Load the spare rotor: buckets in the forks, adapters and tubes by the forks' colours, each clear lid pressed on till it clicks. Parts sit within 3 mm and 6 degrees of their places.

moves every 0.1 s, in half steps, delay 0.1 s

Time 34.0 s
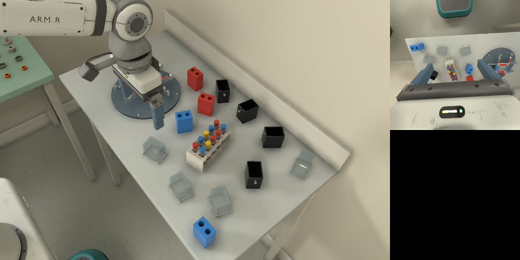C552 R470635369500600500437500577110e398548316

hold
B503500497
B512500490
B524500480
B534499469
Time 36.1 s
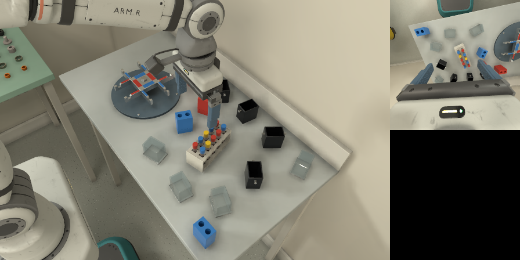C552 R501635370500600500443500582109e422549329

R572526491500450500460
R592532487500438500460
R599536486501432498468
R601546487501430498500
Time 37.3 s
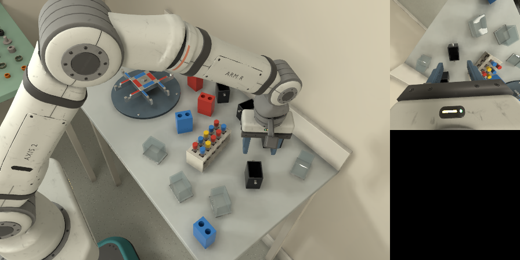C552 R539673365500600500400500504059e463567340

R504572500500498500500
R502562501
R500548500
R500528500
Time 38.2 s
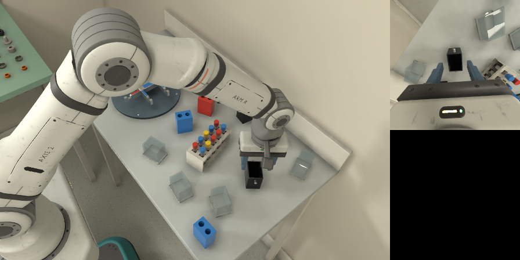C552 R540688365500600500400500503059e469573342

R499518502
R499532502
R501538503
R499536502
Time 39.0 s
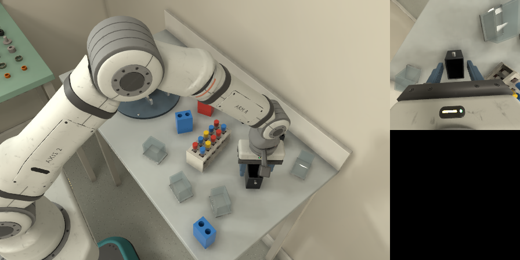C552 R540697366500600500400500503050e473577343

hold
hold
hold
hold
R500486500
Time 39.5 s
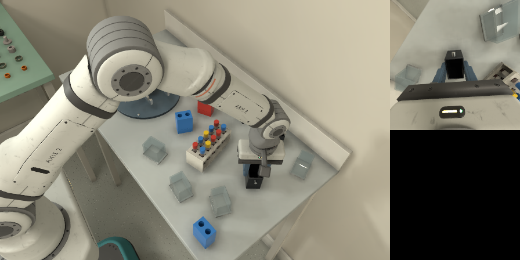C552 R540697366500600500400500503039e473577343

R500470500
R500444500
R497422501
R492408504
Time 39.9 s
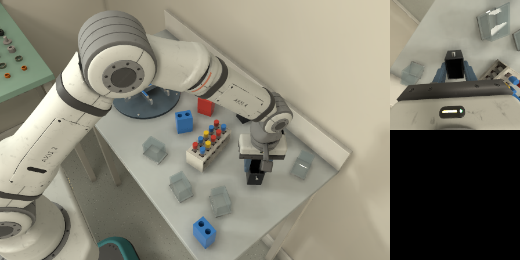C552 R540687366500600500400500503039e469573342

R482408513500498500500
R455426534500492500500
R427450558500486500500
R404474573500480500500
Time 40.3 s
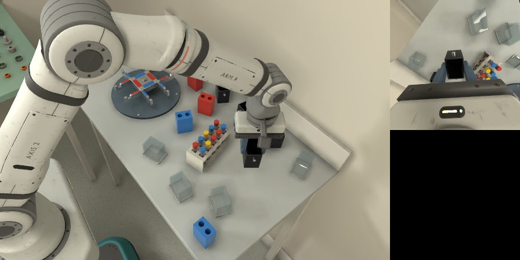C552 R531672372500600500400500498039e458564342

R396490579500478500500
R391498581500480500500
R390500583500480500500
R390500583500478500500
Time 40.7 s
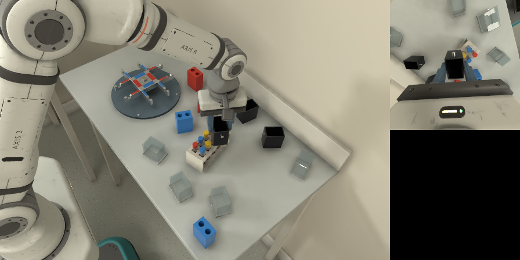C552 R509671389501600500401501483039e445559347

R392500583501478503500
R392500583501478503500
R392500583501478503500
R390500583500478500500
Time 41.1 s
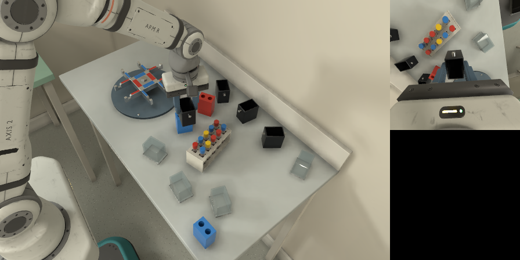C552 R487671406500600500405500467039e435557352

R390500583500480500500
R389500585502480501500
R392500583501478503500
R392500583499478502500
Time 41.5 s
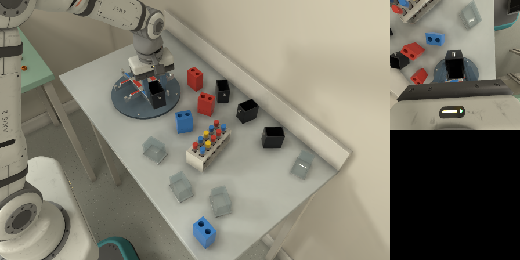C552 R465671423501600500411500453039e427557358

R393502582500480500500
R401508576502482501500
R415516567502482501500
R442528547501488503500
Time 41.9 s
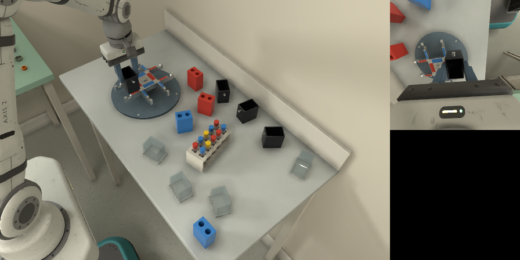C552 R444673438501600500419500442039e420559367

R469534527499494502500
R489528511
R499516504
R500508500
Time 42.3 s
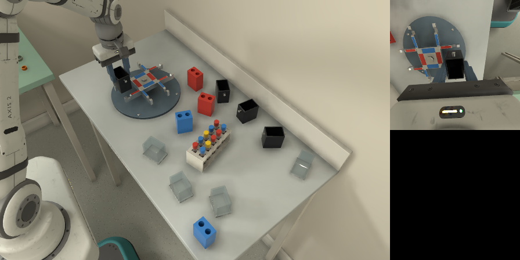C552 R440678442500600499420500440039e420562372

hold
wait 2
R501500498
R501504496500498500500
R502508494
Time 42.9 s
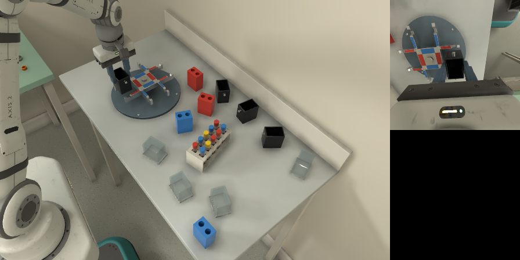C552 R440679441500600499420500440039e420562372

R501510496
R500510500
R500510500
R500510500
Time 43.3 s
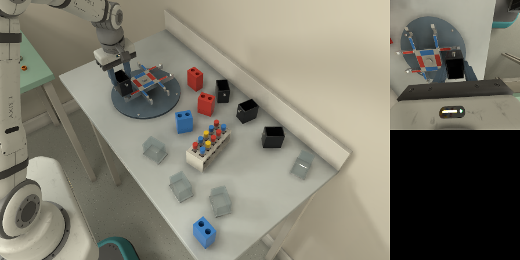C552 R441681441500600499421500439039e420563373

R500510500
R500510500
hold
R500500500503500499500
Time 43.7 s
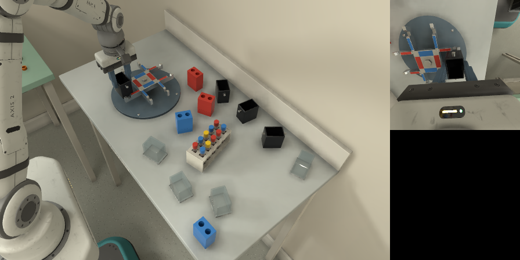C552 R441684441500600499421499439039e421564374

hold
R498498499500500500500
R499502497
R500510500
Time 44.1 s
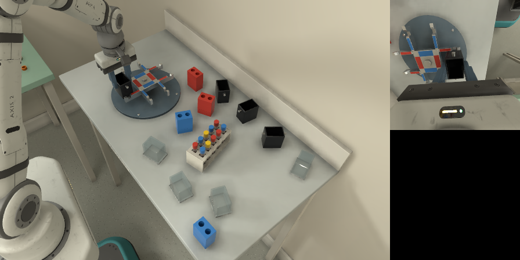C552 R441684441500600500421500439039e420563374

R500522500
R500536500
R500544500
R501542498500498500500
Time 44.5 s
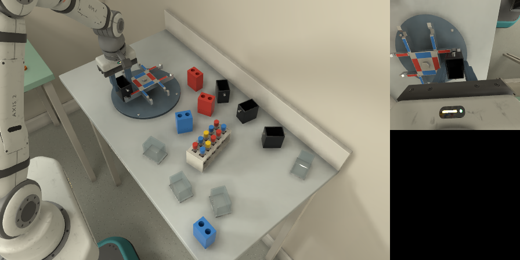C552 R441689441500600500421500439039e422566377

R500532500
R500518500
R500508500500500500511
hold
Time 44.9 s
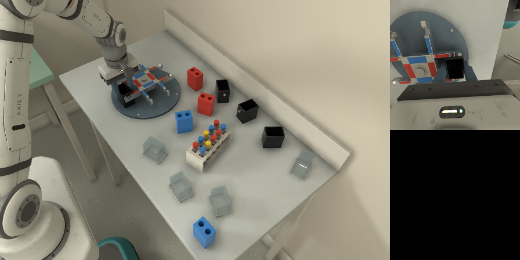C552 R441695441500600500421500438039e422568380

hold
hold
hold
hold
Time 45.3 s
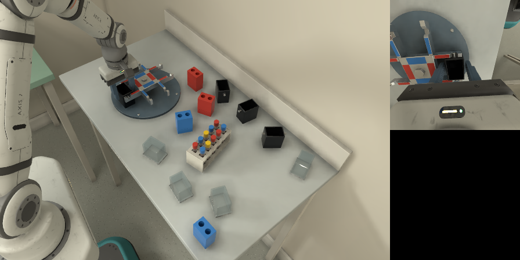C552 R441696441500600500421500438050e423568380

hold
hold
R500486500
R500472500500500500508
R510450502500502500500
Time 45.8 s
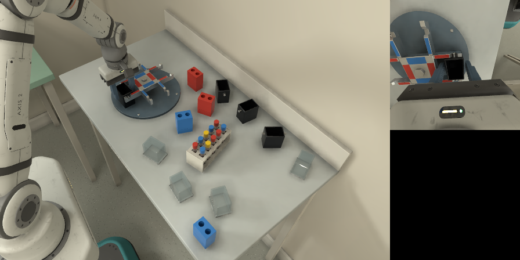C552 R441694441500600500421500438050e422567379

R527436502500506500500
R564446505500512500500
R600468507500518500500
R624488512500524500500
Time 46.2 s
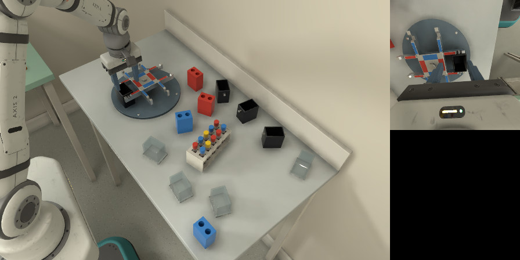C552 R449683442500600500418500443058e426565375

R630496512500526500500
R633496511501526498500
R633498509501524498500
R635498510501524498500
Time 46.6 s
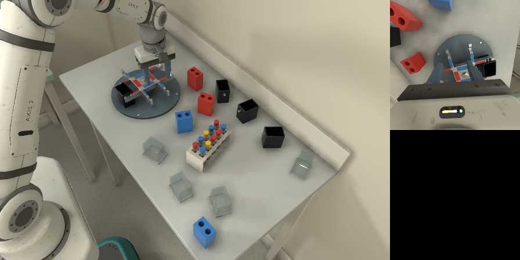C552 R476682444500600500409500459058e439572377

R634500512500526500500
R632498513500526500500
R628500512501524498500
R618506510501522498500
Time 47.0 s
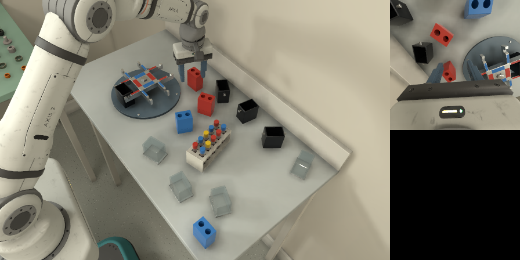C552 R504682447499600500403499476058e454584381

R603514509501520498500
R568526506501514498500
R535532503
R510524502500502500500
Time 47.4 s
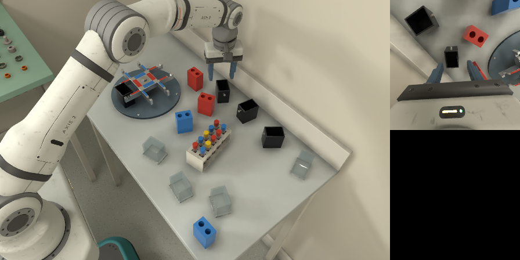C552 R522686448500600500401500488058e463595384

hold
R500502500
hold
hold
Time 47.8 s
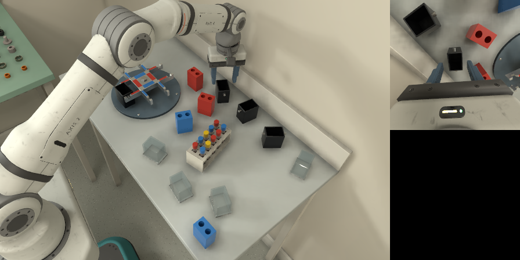C552 R523688448500600500401500489058e464597384

hold
R498508499
R498518499501502498500
R499532502
R499538502
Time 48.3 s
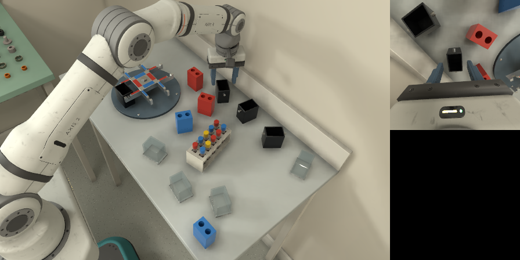C552 R523691448501600500401501489058e464598385

R500534500
R500524500500500500472
hold
R500502500
